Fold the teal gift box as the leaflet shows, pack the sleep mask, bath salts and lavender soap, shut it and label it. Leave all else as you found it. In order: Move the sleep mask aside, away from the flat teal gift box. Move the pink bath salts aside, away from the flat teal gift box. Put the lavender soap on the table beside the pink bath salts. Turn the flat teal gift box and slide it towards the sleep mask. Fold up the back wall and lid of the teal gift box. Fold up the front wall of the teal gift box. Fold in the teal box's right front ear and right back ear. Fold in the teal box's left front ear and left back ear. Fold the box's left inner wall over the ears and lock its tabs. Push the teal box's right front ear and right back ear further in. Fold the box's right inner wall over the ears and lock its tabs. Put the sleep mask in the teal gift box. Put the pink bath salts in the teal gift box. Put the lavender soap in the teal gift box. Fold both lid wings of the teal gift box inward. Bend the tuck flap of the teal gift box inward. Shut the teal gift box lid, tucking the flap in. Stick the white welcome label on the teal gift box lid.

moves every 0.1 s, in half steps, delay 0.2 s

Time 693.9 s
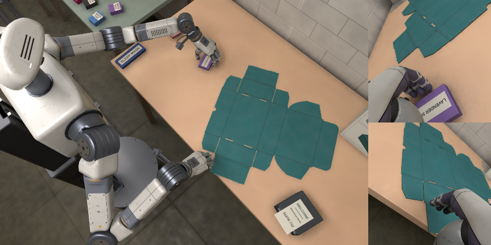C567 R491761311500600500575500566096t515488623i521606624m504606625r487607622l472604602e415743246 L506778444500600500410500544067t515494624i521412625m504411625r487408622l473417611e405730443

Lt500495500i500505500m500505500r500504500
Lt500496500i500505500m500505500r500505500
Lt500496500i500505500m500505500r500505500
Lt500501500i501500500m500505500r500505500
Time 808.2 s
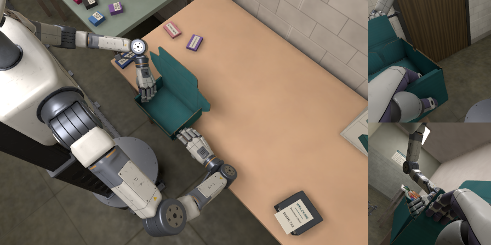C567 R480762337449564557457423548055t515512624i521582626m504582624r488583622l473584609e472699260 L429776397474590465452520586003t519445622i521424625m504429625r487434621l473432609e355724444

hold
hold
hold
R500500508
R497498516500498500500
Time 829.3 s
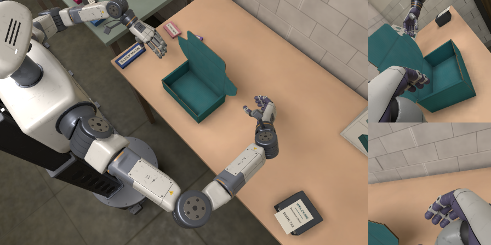C567 R547736364453559565581500559041t515519624i521575625m504575625r487576621l472578609e490693264 L446743435524596484424529559096t515511623i521396624m504395625r487395621l472397603e339722466

L509460477486514473500e492492504
L511456481486512469500e490490505
L513450485486508465500e490488505
L514446491486506463500e488488507
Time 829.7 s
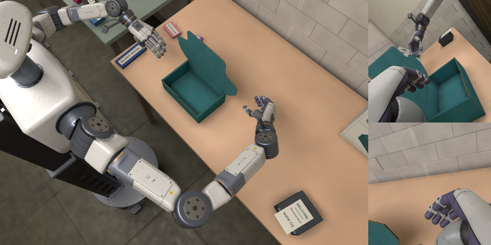C567 R547736364453559565581500559041t515519624i521575625m504575625r487576621l472578609e490693264 L448737430536589474436544563096t515511623i521396624m504395625r487395621l472397603e338721467

L516444497484500463500e488488505
L518442505484496463500e488488505
L521442517484488463500e486488505
L522444529486482463500e486488505
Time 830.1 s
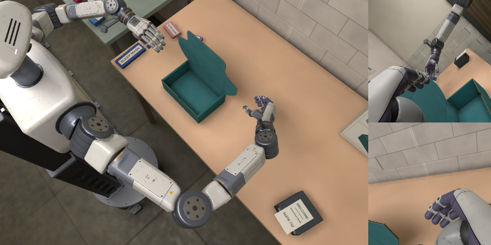C567 R547736364453559565581500559041t515519624i521575625m504575625r487576621l472578609e490693264 L451726428556575465452564560096t515511623i521396624m504395625r487394621l472397603e335719468

L524448541488476467500e484486505
L525454555490470473500e484484505
L524464565493464478500e484484505
L522480575495460484500e482486505
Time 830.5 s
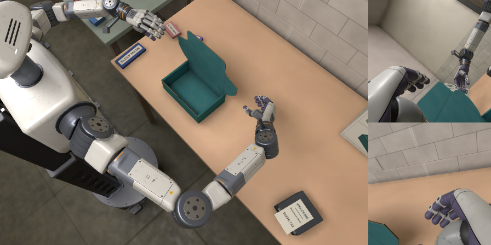C567 R547736364453559565581500559041t515519624i521575625m504575625r487576621l472578609e490693264 L456714433575556466464579549096t515511623i521396624m504395625r487394621l472397603e333716469

L517494581498456492500e482484505
L513510585500456502500e482484503
L505526586503456510500e482484503
L499540582505460518500
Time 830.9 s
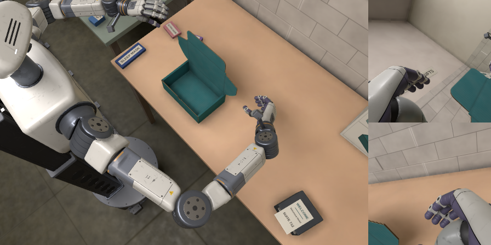C567 R547736364453559565581500559041t515519624i521575625m504575625r487576621l472578609e490693264 L461709448588546485462585536096t515511623i521396624m504395625r487394621l472397603e330713470

L490556577506464528500
L482564567506468534500e484482503
L473572558508474538500e482486501
L462582542509484544500e484488499
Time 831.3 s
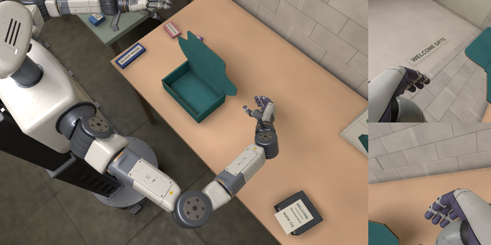C567 R547736364453559565581500559041t515519624i521575625m504575625r487576621l472578609e490693264 L461717465582556510444579525096t515511623i521396624m504395625r487394621l472397603e326709471

L454584535509490550500e484484501
L443588523509496554500e486480503
L435586512507504556500e484482503
L428580498505514554500e484482501
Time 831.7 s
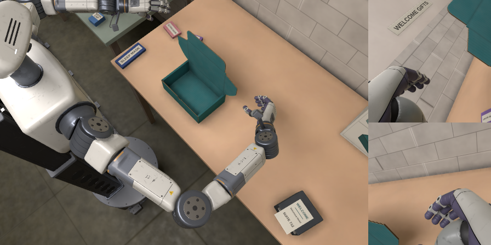C567 R547736364453559565581500559041t515519624i521575625m504575625r487576621l472578609e490693264 L453733475561576523421558520096t515511623i521396624m504395625r487394621l472397603e323706471

L425568486503522550500e486482501
L425558478499526546500e488484501
L428548470496530542500
L432536466492532537500
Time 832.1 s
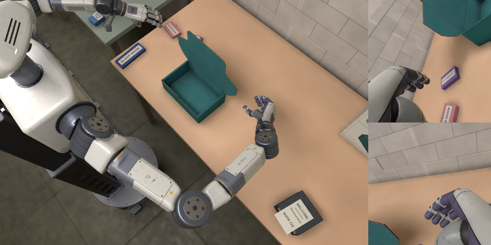C567 R547736364453559565581500559041t515519624i521575625m504575625r487576621l472578609e490693264 L438749476532592524407525528096t515511623i521396624m504395625r487394621l472397603e319702472

L434526462490534531500
L440518461489534525500
L446510465489532519500
L454506467487530515500
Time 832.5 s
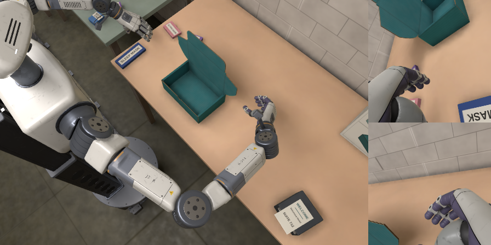C567 R547736364453559565581500559041t515519624i521575625m504575625r487576621l472578609e490693264 L424757469512598515412504547096t515511623i521396624m504395625r487394621l472397603e317699472

L460502470487526513500
L466498474489522511500
L473496480490518507500
L479498485492514504500e498490502
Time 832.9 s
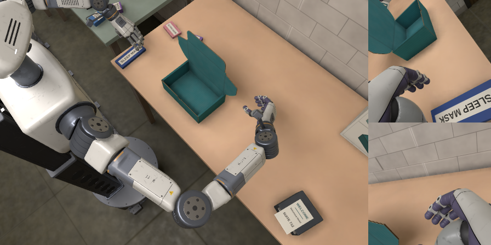C567 R547736364453559565581500559041t515519624i521575625m504575625r487576621l472578609e490693264 L414759461503600506423499564096t515511623i521396624m504395625r487394621l472397603e315698471

L487498491496508502500
L494498494498504502500
hold
hold
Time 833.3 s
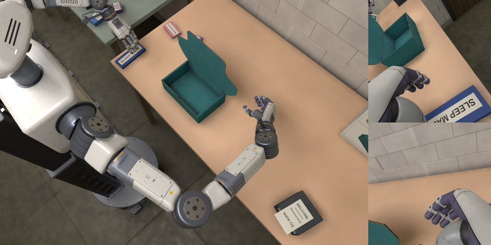C567 R547736364453559565581500559041t515519624i521575625m504575625r487576621l472578609e490693264 L409758458500600501430500572096t515511623i521396624m504395625r487394621l472397603e315696472

hold
L502512502t500493501i500505501m500504500r500506500l500503502
L502526502i500508501m500505500
L502548502m500505500r500506500l500503502
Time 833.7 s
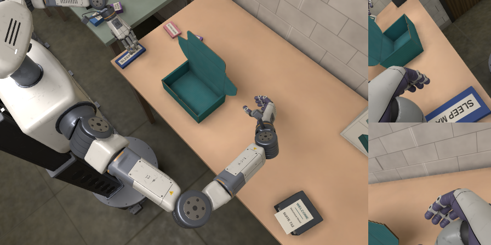C567 R547736364453559565581500559041t515519624i521575625m504575625r487576621l472578609e490693264 L409758458500600500431500572096t515511623i521396625m504395625r487395621l472397603e315696472

L502562502500498500500i500505500m500505500r500506500l500503501
L504568502500498498500i500505500m500505500r500506500l500503502
L502566500i500505500m500505500r500506500l500505502
L502552500t500505499i500505500m500505500r500506500l500505502
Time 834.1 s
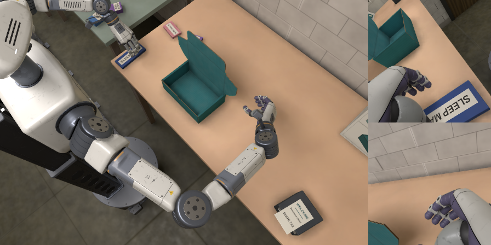C567 R547736364453559565581500559041t515519624i521575625m504575625r487576621l472578609e490693264 L409768458500600500430500572085t515504624i521405625m504402625r487404621l473403606e316700471

L500538500i500505500m500505500r500506500l500502501
L500522500i500505500m500505500r500506500l500510502
L500512500i500505500m500505500r500506500l500508501
Li500505500m500505500r500506500l500506500
